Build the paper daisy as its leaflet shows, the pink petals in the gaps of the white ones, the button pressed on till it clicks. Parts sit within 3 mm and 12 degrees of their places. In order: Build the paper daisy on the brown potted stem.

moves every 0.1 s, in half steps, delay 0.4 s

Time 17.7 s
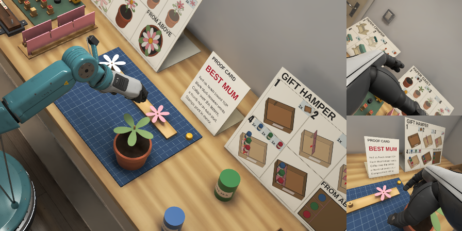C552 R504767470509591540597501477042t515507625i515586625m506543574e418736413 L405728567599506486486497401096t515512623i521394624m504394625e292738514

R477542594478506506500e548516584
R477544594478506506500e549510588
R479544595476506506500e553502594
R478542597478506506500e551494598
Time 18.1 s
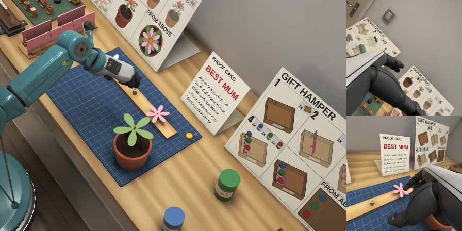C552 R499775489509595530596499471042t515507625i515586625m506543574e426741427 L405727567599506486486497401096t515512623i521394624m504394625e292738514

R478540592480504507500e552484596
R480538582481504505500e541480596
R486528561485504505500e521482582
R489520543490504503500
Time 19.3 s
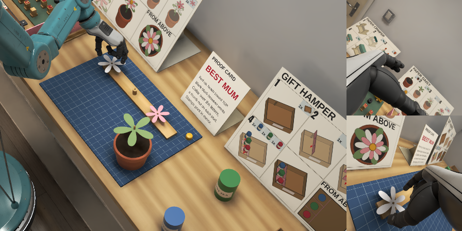C552 R490793525504600499593496464042t515507625i515586625m506543574e441738466 L405727567599506486486497401096t515512623i521394624m504394625e292738514

hold
hold
Rt500502500i500496500
Rt500508500i500491500
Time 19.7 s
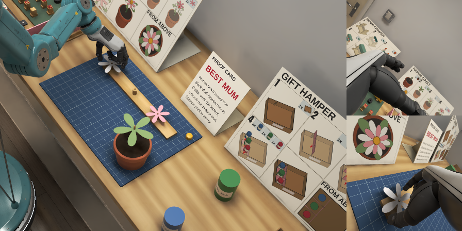C552 R490799525503600498593497464042t515507625i515586625m506543574e441738467 L405727567599506486486497401096t515512623i521394624m504394625e292738514

Rt500511500i500488500
Rt500510500i500488500
Rt500509500i500495500
Rt500504500
Rt500498500
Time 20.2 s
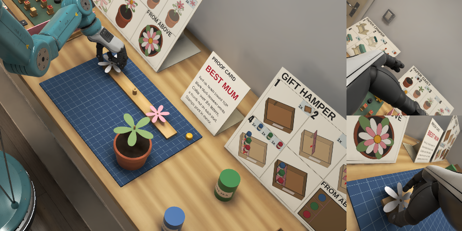C552 R490799525503600498593497464035t515512625i515579625m506543574e441738467 L405727567599506486486497401096t515512623i521394624m504394625e292738514

Rt500499500i500496500m500500499
hold
hold
Rt501502499i501496499
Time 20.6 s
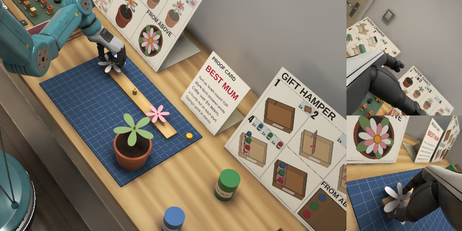C552 R490799525503600498593497464024t515519625i515573625m506543574e441738467 L405727567599506486486497401096t515512623i521394624m504394625e292738514

R499496497
R500480496i500497500
R503460488t500502500
R511450461
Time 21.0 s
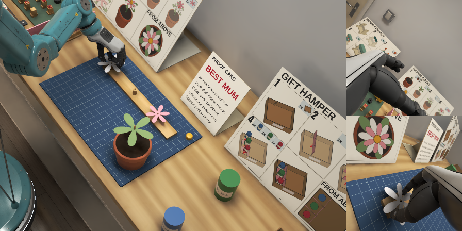C552 R490799525503600498593497464025t515518625i515571626m506543573e441738467 L405727567599506486486497401096t515512623i521394624m504394625e292738514

R517450431
R520450411500502500500t500501500e515506413
R523450406t500501500e519500410
R523450404500502500500
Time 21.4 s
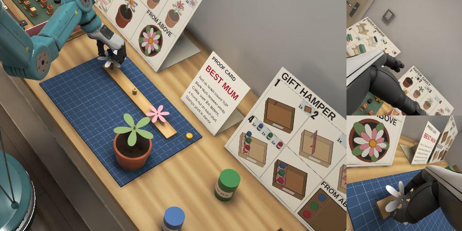C552 R491794523503600499593497464022t515519624i515569626m506543573e441738465 L405727567599506486486497401096t515512623i521394624m504394625e292738514

R523450404
R523450406498502499500t500501500
R525450406
R525452405500502500500
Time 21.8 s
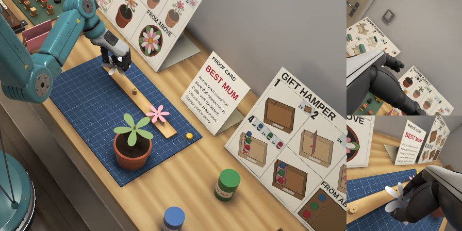C552 R496782502503600499593497463021t515520624i515569626m506543573e444739443 L405728567599506486486497401096t515512623i521394624m504394625e292738515

R523454404500502500500t500501500e507472419
R523460406e501468421
R525468406498502499500e496468425
R524480408t500501500e485468429
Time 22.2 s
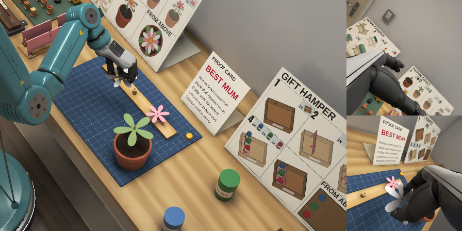C552 R501771482504600499592497462021t515521624i515569626m506543573e446736426 L405728567599506486486497401096t515512623i521394624m504394625e292738515

R523488410500502500500e479468434
R523492410e474468440
R521496416498502499500e473472448
R516508439e477482467
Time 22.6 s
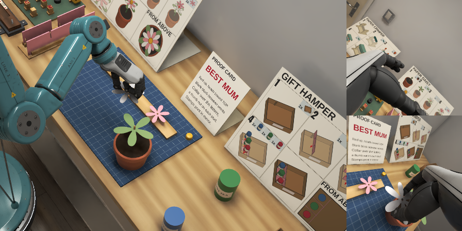C552 R506764462504600499592496461020t515521624i515569626m506543573e444729410 L405728567599506486486497401096t515512623i521394624m504394625e292738515

R510518465e483492483
R503514486
R500506496
hold
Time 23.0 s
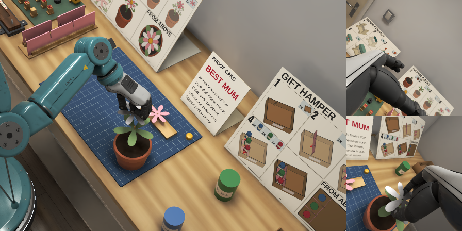C552 R510763447504600499592496460020t515521624i515569626m506543573e440724400 L405727567599506486486497401096t515512623i521394624m504394625e292738515

hold
hold
hold
hold
R499500502
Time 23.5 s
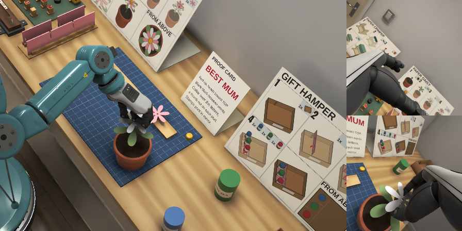C552 R511765444504600499592496460020t515521624i515569626m506543573e438723398 L405727567599506486486497401096t515512623i521394624m504394625e292738514

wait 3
R498486510
R494476526501500498500
R486480552
R480492576501500498500
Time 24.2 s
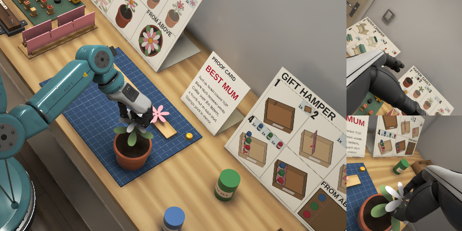C552 R510765444504600499592496460020t515521624i515569626m506543573e438723398 L405727567599506486486497401096t515512623i521394624m504394625e292738514

R477502590501498498500
R476508592501498498500e526528560
R477516590501498498500e520528562
R478526588501498496500e513528565
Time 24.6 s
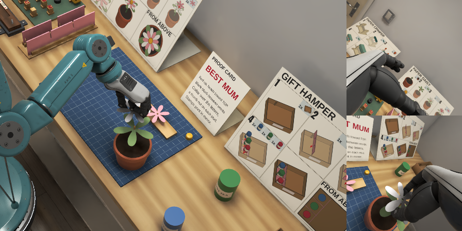C552 R508762454505600499592495460020t515521624i515569626m506543573e442726404 L405727567599506486486497401096t515512623i521394624m504394625e292738514

R478536586
R479540584503498499500
R480544582503498499500
R480546582
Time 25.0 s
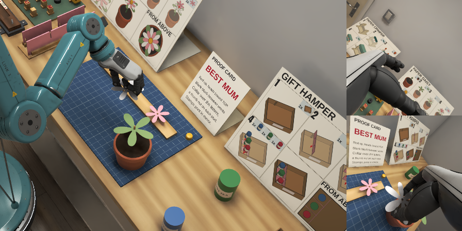C552 R504764471507600499592493461020t515521624i515569626m506543573e446731414 L405728567599506486486497401096t515512623i521394624m504394625e292738514

R481548581501498496500
R481548581
R481546581
R480546582503498499500
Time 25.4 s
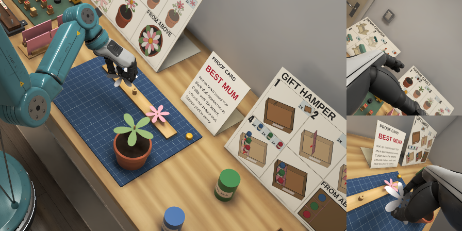C552 R499774491508600500592492462020t516521624i515569626m506543573e445738432 L405727567599506486486497401096t515512623i521394624m504394625e292738514

R481546581501498496500
R481546579501498496500e493496571
R482546572
R484544561503498499500
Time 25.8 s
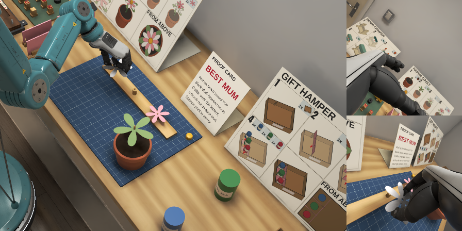C552 R495784508510599501592491463020t516521624i515569626m506543573e442740448 L405727567599506486486497401096t515512623i521394624m504394625e292738514

R490540537
R497532514
R500518500
hold
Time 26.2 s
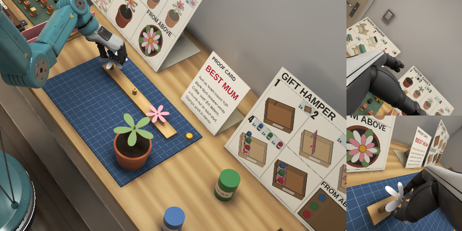C552 R491793522512599501593489464020t516521624i515569626m506543573e441739459 L405727567599506486486497401096t515512623i521394624m504394625e292738514

hold
R500500500
hold
R500504500
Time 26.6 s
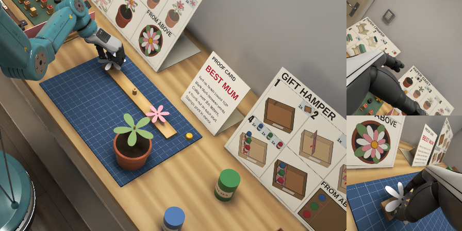C552 R491799525512599502593489464020t516521624i515569626m506543573e439739465 L405727567599506486486497401096t515512623i521394624m504394625e292738514

R500506500
R500508500
R500506500
R500506500
R500506500
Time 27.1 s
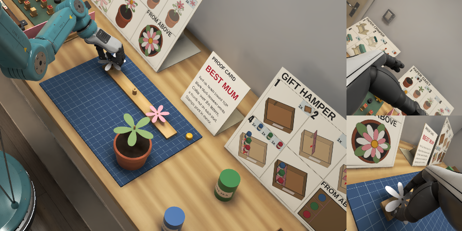C552 R491799525512599502593489464020t516521624i515569626m506543573e439739465 L405727567599506486486497401096t515512623i521394624m504394625e292738514

R500506500
R500506500
hold
hold
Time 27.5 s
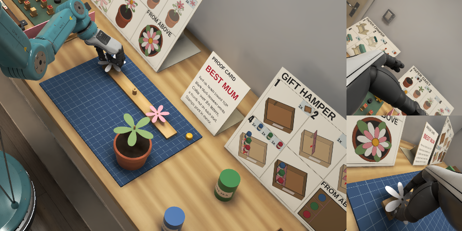C552 R491801525512599502593489464020t516521624i515569626m506543573e439739465 L405727567599506486486497401096t515512623i521394624m504394625e292738514

hold
R500498500t499500500i500501500
Rt500494500i500507500
Rt500489500i500514500m500500501
Rt500488500i500515500m500500502
hold
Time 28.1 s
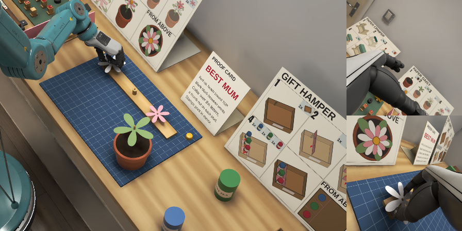C552 R491801525512599502593489464020t515521624i515569626m506543573e439739465 L405727567599506486486497401096t515512623i521394624m504394625e292738514

hold
hold
hold
R500482500499500502500
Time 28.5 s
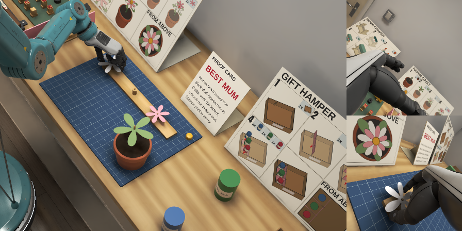C552 R491801525512599502593489464038t515510624i515584626m506543574e439739465 L405727567599506486486497401096t515512623i521394624m504394625e292738514

R499464502499500504500
R499452502497500507500
R499452502496500509500
R499474502496498509500
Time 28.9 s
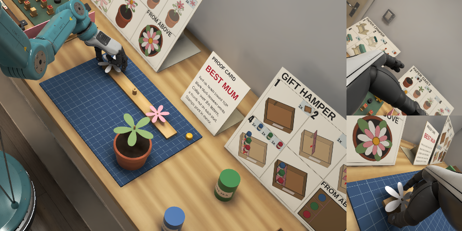C552 R491800525512599502593490464042t515508624i515586626m506543575e439739465 L405728567599506486486497401096t515512623i521394624m504394625e292738514

R499500502496498509500
hold
R499502502
hold
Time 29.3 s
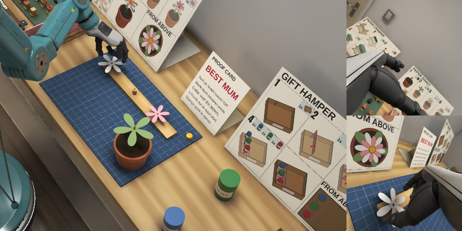C552 R490791526506600500593495465042t515508624i515586626m506543575e440738465 L405727567599506486486497401096t515512623i521394624m504394625e292738514

hold
R500518500
R501534498
R501534498
R502526501
